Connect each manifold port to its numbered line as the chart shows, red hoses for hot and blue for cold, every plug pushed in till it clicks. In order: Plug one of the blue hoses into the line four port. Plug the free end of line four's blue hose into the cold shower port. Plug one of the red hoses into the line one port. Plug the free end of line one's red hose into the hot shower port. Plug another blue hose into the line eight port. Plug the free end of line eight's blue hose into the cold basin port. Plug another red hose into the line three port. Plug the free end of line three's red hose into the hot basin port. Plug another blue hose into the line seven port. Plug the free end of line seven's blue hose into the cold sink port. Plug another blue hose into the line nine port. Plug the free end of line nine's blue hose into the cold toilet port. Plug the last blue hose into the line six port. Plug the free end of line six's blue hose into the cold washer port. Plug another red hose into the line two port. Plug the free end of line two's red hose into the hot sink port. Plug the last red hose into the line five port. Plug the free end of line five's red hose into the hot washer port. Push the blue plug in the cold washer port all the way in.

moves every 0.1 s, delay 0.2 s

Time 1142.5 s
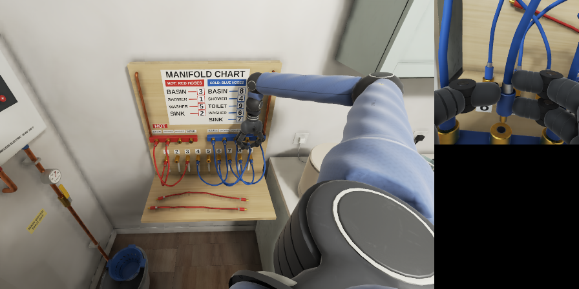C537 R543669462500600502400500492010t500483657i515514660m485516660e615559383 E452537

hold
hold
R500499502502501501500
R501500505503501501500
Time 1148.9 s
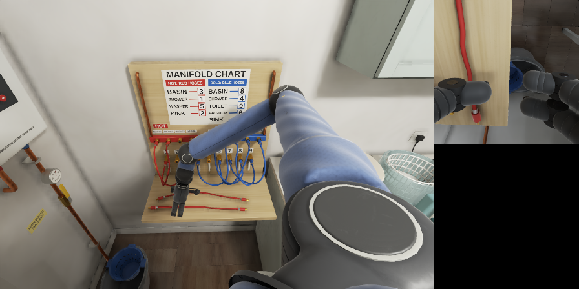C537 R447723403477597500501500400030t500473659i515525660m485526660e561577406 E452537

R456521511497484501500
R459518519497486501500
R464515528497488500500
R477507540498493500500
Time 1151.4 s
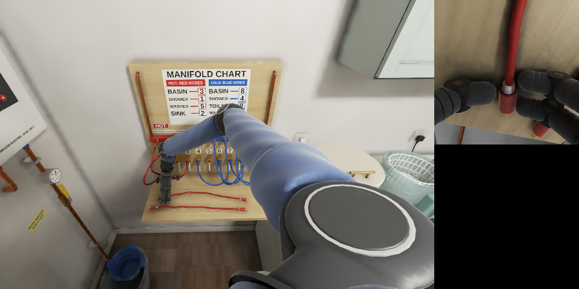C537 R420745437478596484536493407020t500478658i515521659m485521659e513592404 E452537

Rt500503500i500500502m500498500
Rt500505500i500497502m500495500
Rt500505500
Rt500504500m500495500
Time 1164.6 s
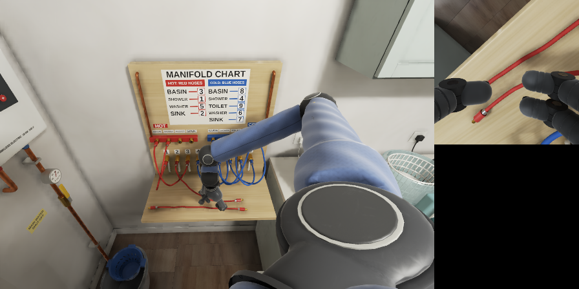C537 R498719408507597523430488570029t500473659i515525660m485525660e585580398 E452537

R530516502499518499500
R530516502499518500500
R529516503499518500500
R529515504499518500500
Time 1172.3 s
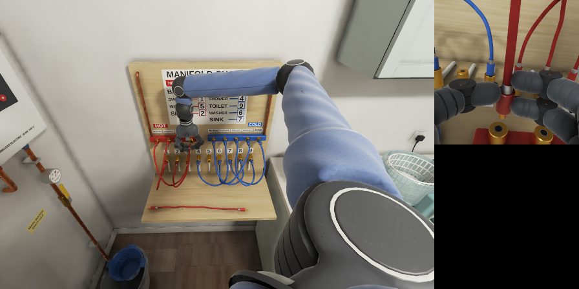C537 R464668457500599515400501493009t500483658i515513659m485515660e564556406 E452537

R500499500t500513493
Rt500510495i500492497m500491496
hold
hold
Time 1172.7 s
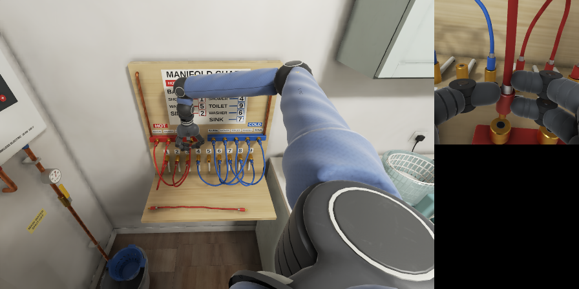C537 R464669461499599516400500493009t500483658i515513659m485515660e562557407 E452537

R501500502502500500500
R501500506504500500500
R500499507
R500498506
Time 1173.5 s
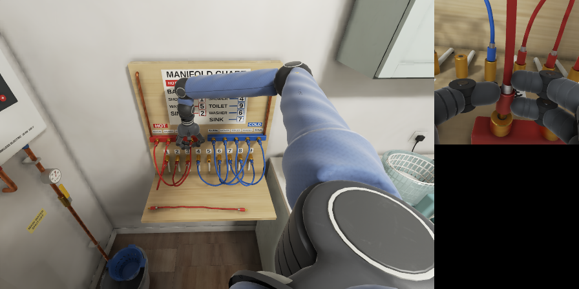C537 R464670465498598520400500492009t500482658i515513660m485515660e562558407 E452537

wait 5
R500498499
R500498501
R500498504
R500498505t500512494i500491496m500490495
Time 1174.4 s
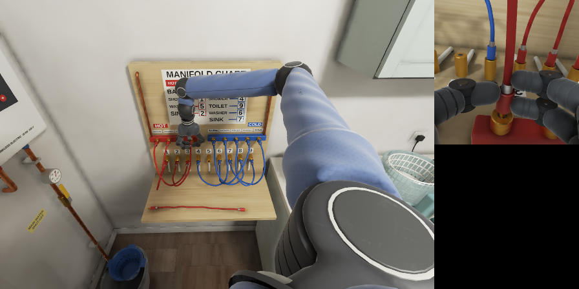C537 R464670465498598520400500492009t500482658i515513660m485515660e562558407 E452537

R500498505t500513493i500490495m500488494
R500498505t500515492i500488494
R500498507500501500500m500487493
R500498508
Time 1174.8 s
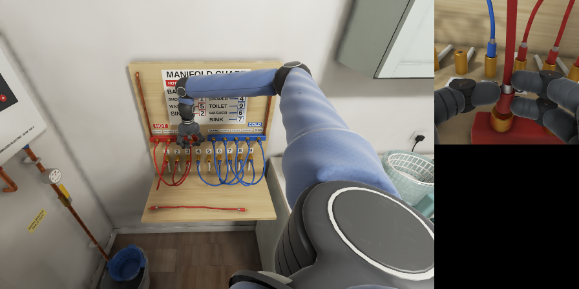C537 R464670468498598520400500492009t500483658i515513660m485515660e562558407 E452537

R500498508
R500497509
R500497510
R500498498
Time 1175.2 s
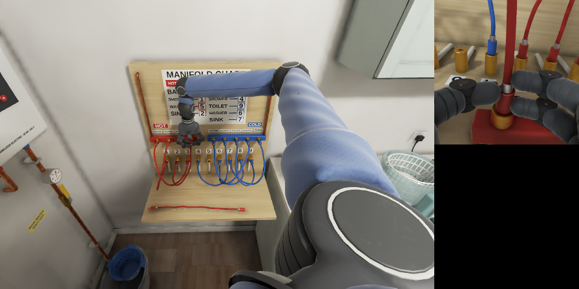C537 R464670469499598520400500492009t500483659i515513660m485515660e560558408 E452537

R500499497500500500500
hold
hold
hold
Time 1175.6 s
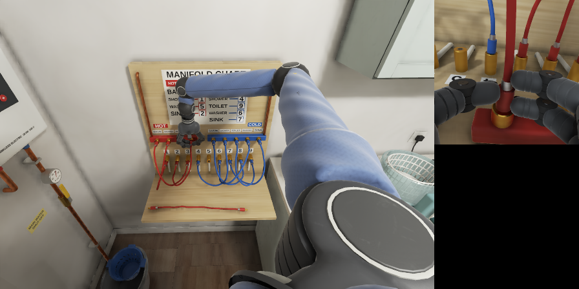C537 R464670469499598520400500492009t500482659i515513660m485515660e561558407 E452537

hold
R500497498t500513492i500490495m500489495
Rt500505496i500499497m500497497
Rt500494500i500508499m500507499
Rt500491500i500511500m500510500
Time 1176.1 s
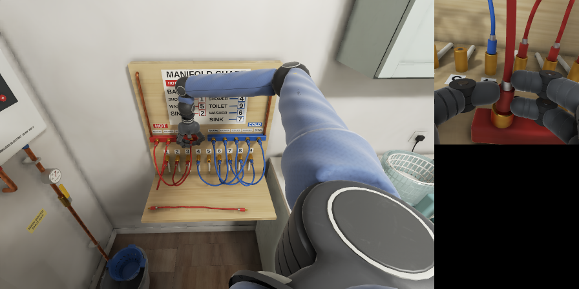C537 R464670469499598520400500492009t500482659i515513660m485515660e561558407 E452537

Rt500491500i500511501m500511501
Ri500506501m500506501
Rt500499500m500502500
hold
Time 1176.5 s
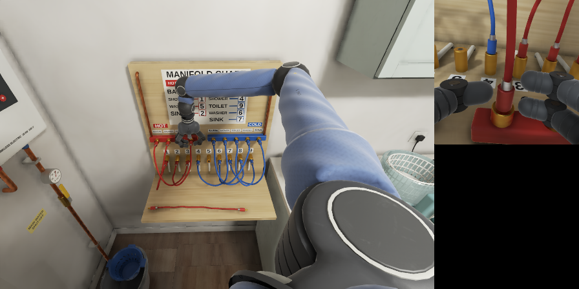C537 R464670469499598520400500492028t500474659i515524660m485525660e561558407 E452537

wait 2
R500498497
R500498496
R501495494
R501489490
R501485483501503500500
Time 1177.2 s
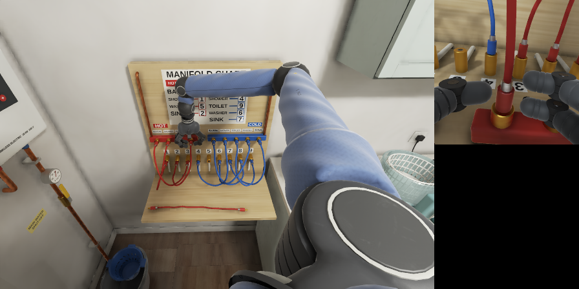C537 R464670468499598520400500492029t500474659i515525660m485525660e561558407 E452537

R501485475501509501500
R504488469501513501500
R509492466501516501500e510492498
R513499464501518502500e511484497
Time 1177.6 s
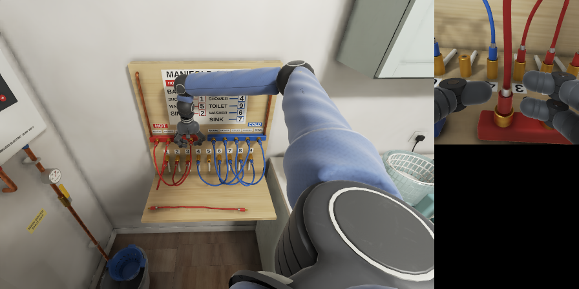C537 R465665461499598521400499499029t500474659i515525660m485525660e565557406 E452537

R516506464501518502500e510488498
R521513464501518501500e511498497
R524519464501518500500
R526523465501517500500
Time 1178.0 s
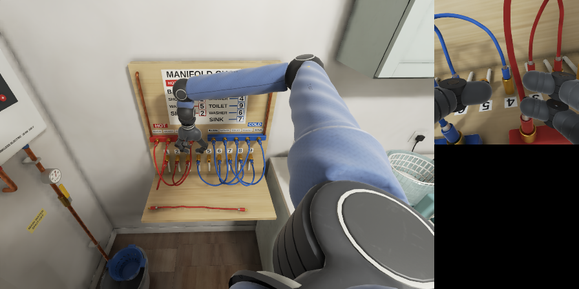C537 R470665447502597524403496525029t500474659i515525660m485525660e570552405 E452537

R527526466501517501500
R528528467501518501500
R528529469501518500500e509511497
R528530471501517500500e507510497
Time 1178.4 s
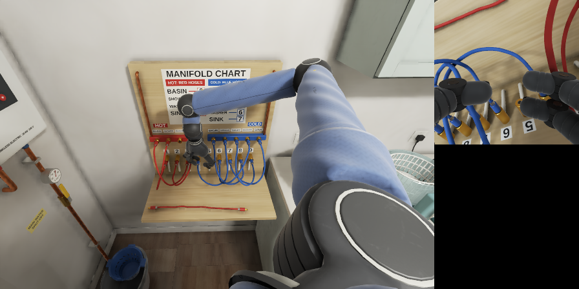C537 R481675432507597525413494550029t500474659i515525660m485525660e576555403 E452537

R527532471501517500500
R528532473501517500500
R529532475501517500500
R529533477500517500500
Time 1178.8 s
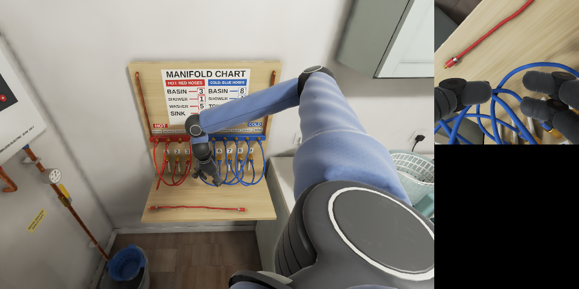C537 R494689419514596524430492571029t500474659i515525660m485525660e579561402 E452537

R528533480500518500500e504510498
R527531484501518500500
R526529488501517500500
R526528492500517499500
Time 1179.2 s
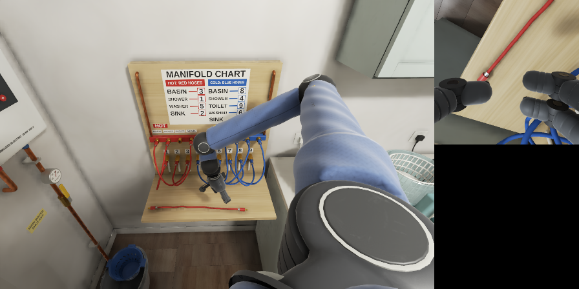C537 R507705409520596520452491587029t500474659i515525660m485525660e581566401 E452537

R526527496499518499500
R525525501500518500500
R525524507500518500500
R522519509499515500500
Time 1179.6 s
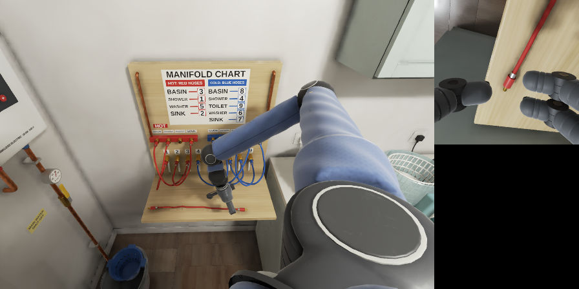C537 R518719406526595514478491597029t500474659i515525660m485525660e582572401 E452537

R516513510499511500500e509511495
R511508509500508500500e512516493
R510507508500507500500e513518492
R510506509500507500500e510516493
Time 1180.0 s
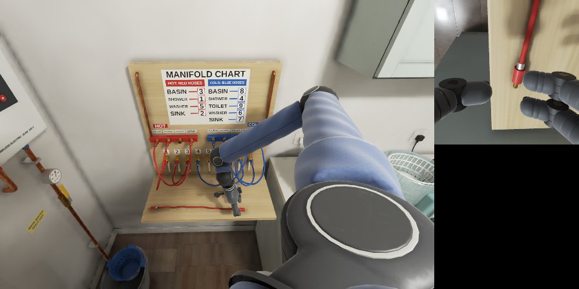C537 R528728410529595507501492600029t500474659i515525660m485525660e585576399 E452537

R510506509500506500500e508512494
R505503505e504507497
R501500501500501500500e501503499
hold
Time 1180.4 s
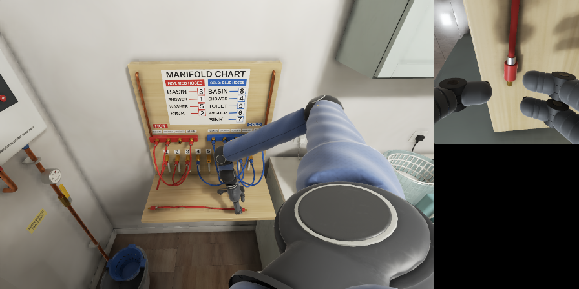C537 R532732414530595503511493599029t500474659i515525660m485525660e590582396 E452537

hold
R500508500500498500500t500503500i500497500m500497500
R500518501500496501500t500503499i500499500m500499500
R499520501500497501500t500506497i500496498m500496498
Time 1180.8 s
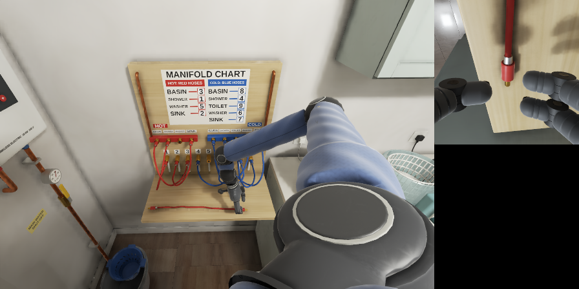C537 R532732414530595503512493599029t500474659i515525660m485525660e590583396 E452537

R500516500t500501500i500499500m500499500
R499513500t500503499i500496499m500496499
R500512499t500499501i500499501m500499501
R500509499t500501500i500498500m500498500
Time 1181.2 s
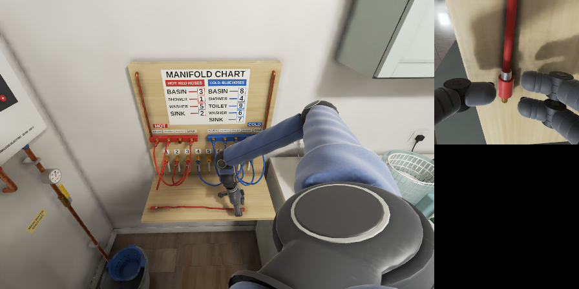C537 R532741415530595504508493599022t500478657i515522659m485522659e587587396 E452537

R500505499t500498501i500501501m500501501
R500502499t500499501
hold
hold
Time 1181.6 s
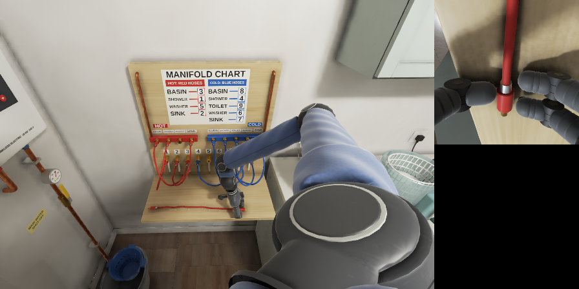C537 R532745416529595504508493599020t500478658i515520659m485521659e586589396 E452537

Rt500504500i500498502m500496500
Rt500505500i500497502m500495500
Rm500495500
Rt500503500i500497502m500495500
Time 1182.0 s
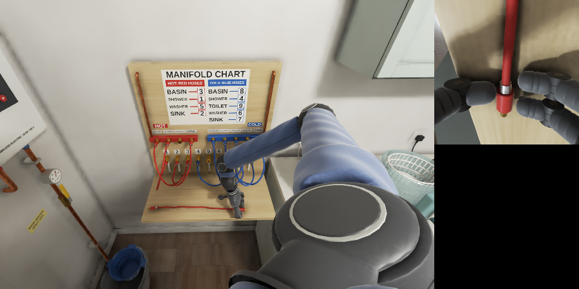C537 R532745416529596504508493599018t500479658i515520658m485520660e586589396 E452537

Rt500498500i500497502m500501500
Ri500497502m500501500
Ri500497502
Ri500497502
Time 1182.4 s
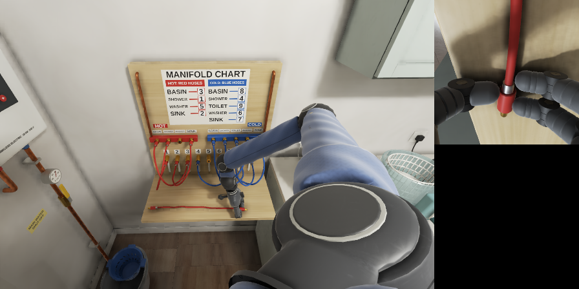C537 R532745416529596505508493599014t500481659i515517659m485518660e586589396 E452537

Ri500497502
Ri500497502
Ri500497502
Ri500497502
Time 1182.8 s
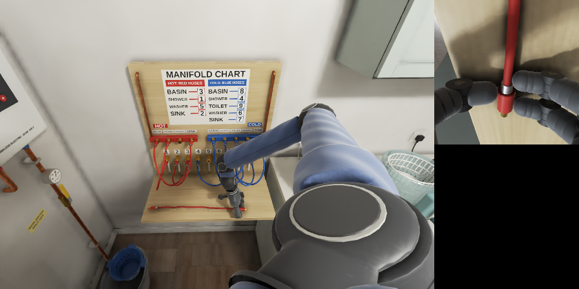C537 R532745416529596505508493599014t500479658i515514659m485518660e586589396 E452537

Rt500501500i500501502m500499500
Rt500507497i500498499m500495497
Rt500512494i500494497m500491495
Rt500514492i500490496m500488494
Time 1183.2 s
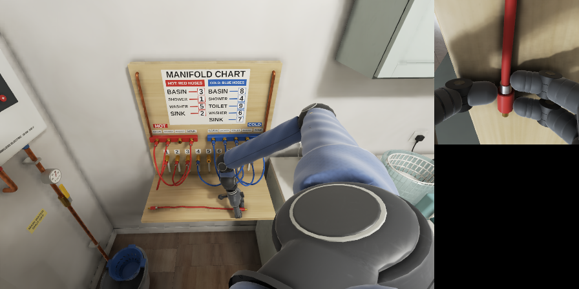C537 R532745416529596504508493599013t500480659i515513659m485518660e586589396 E452537

hold
hold
R500496497
R500492497t500513493
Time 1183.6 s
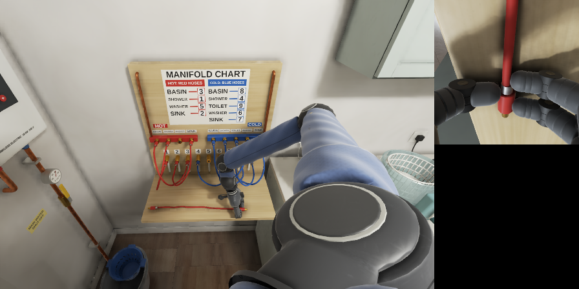C537 R532745416529596504508493599010t500483657i515513658m485517659e586589396 E452537

R500485498t500512494m500489495
R500480497500499500500t500509495i500493497m500491496
R498483494500494500500
R496488491499489499500t500510495
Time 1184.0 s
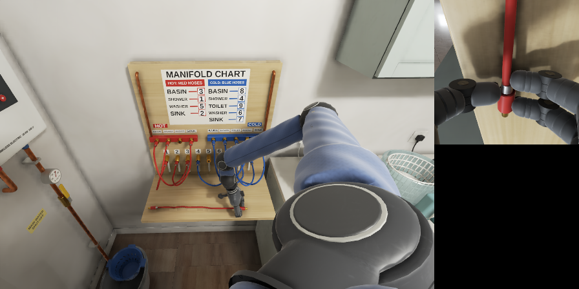C537 R532741415529596504508493599009t500483658i515512659m485516660e587587396 E452537

R495488491499485499500e500494501
R494487491499482500500
R494486491498481500500i500492497m500490496
R495486491498482499500t500512494i500490496m500489495
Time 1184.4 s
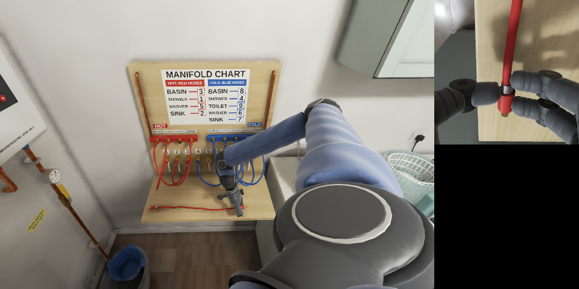C537 R530736413528596509489494599009t500483658i515513659m485516660e589584396 E452537

R494484493499482499500t500513493i500489495m500488494
R493484494498481500500
R493484495498481500500t500514492m500487493
R493483495498482499500i500489494
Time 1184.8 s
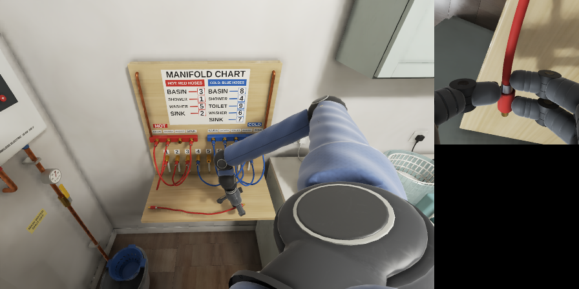C537 R527730410525596514461497592009t500483659i515512660m485516661e592582395 E452537

R491482496498482499500
R489481498499482499500
R487480498499482499500
R487480498498482499500e500491501
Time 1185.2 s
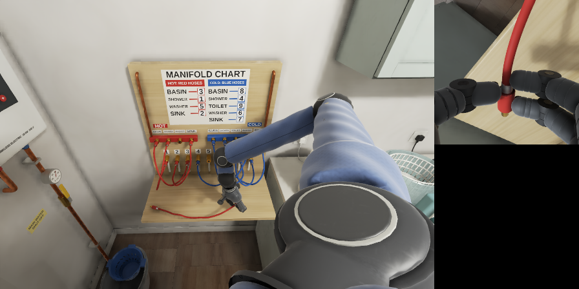C537 R524723409521596518436500577009t500483659i515512660m485516661e595579394 E452537

R486480498498481498500e500492501
R483479499499481499500e501495500
R482479499499482499500
R480477500499482498500
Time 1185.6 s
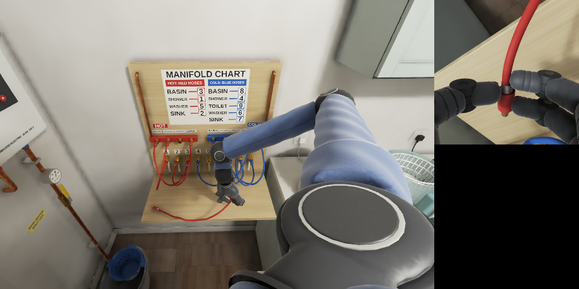C537 R517714409517596521417503555009t500483659i515512660m485516661e595575394 E452537

R478477500499482498500
R477477500499482498500
R476477499499481498500
R475477501499482498500
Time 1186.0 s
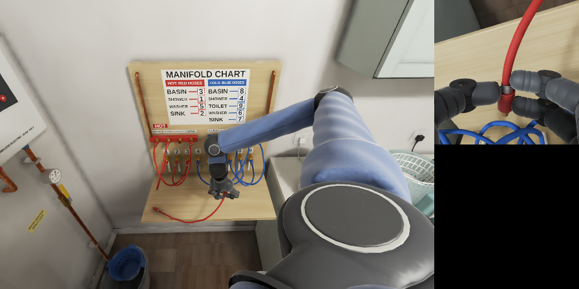C537 R508705410513596524405506529009t500483659i515512660m485516661e594574395 E452537

R475482512499485498500
R474488525499488499500e486496506
R477496537500493499500i500490495m500488494
R480501546t500510494i500492496m500490495
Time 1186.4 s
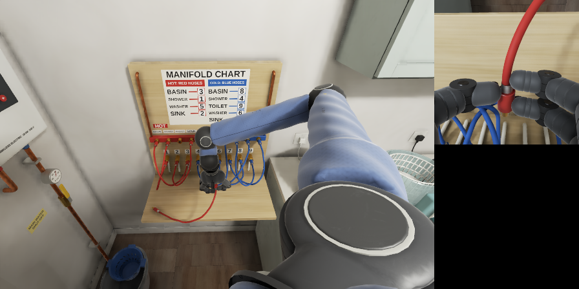C537 R497696414509596525400508504009t500483659i515512660m485516661e589573398 E452537

R483504549t500511494i500491496m500489495
R484505549t500513493i500490495m500488494
R487506549t500514492i500489494m500487493e481503506
R491508548t500515491i500488494m500486493
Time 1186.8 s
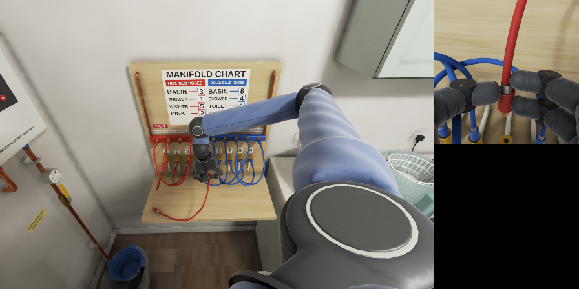C537 R488698435509596525400509500009t500483659i515512660m485516661e581573401 E452537

R498511542501500501500
R506513533
R509510522
R507506514
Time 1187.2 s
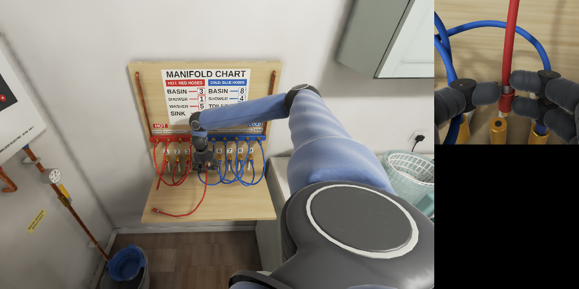C537 R486703455509597525400509500009t500483659i515512660m485516661e573575403 E452537

R504502506
R500499500
hold
hold
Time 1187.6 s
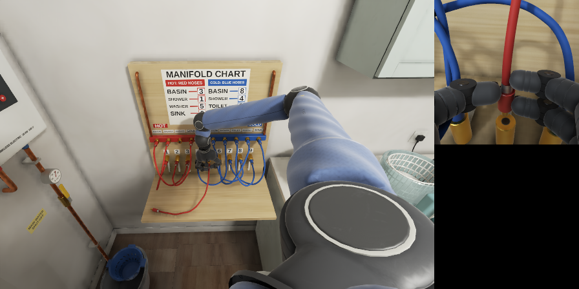C537 R488707461508596525400509500009t500483659i515512660m485516661e573576403 E452537

R500499502502499500500
R499499506504499500500
R499499507503499500500
R500498506
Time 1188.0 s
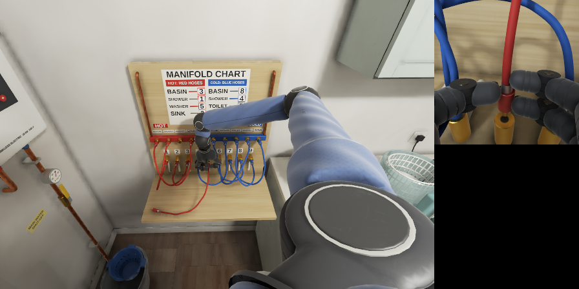C537 R488707462508596527400509500009t500483659i515512660m485516661e573576403 E452537

R500498505
R500498504
hold
hold
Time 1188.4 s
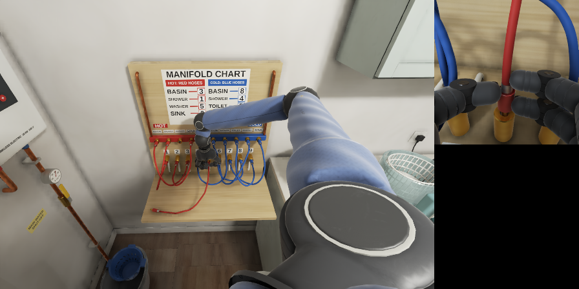C537 R488707465508595529400509499009t500483659i515512660m485516661e572577403 E452537

hold
R500498500
R499498503
R499498505
R500498506
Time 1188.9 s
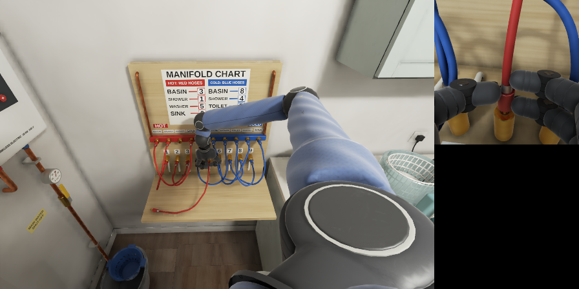C537 R488707466508595529400509499009t500483659i515512660m485516661e572577403 E452537

R500498506
R500497507
R499497508
R499498509
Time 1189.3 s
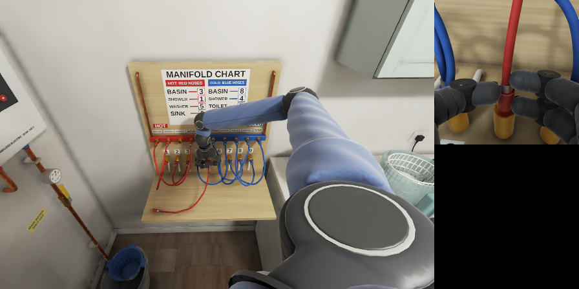C537 R488707468508595530400508500009t500483659i515512660m485516661e571577404 E452537

R499498509
R500498499500500500500
R500498499499500500500
hold
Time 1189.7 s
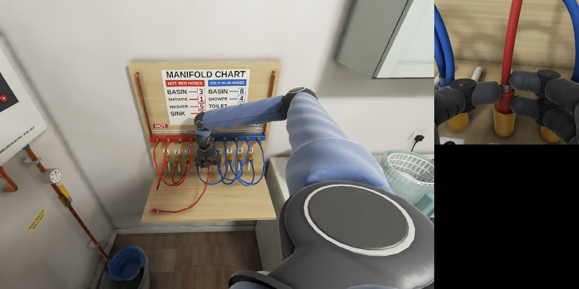C537 R487707470508595532400508500009t500483659i515512660m485516661e571578404 E452537

hold
hold
hold
R499497499497499499500
R499498498t500511493i500493495m500491494
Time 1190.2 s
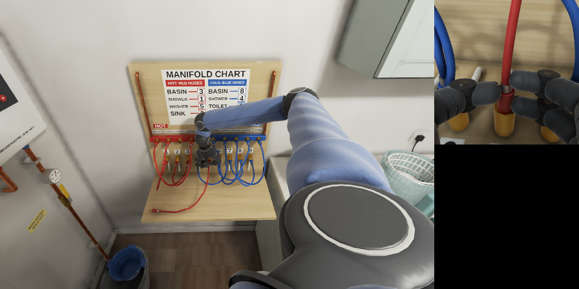C537 R488707469508595532400508500009t500483659i515512660m485516661e572577403 E452537

Rt500500497i500504498m500501497
R500498497t500492501i500511500m500508499
Rt500490502i500512501m500509500
R500497496t500490501i500510501m500508501
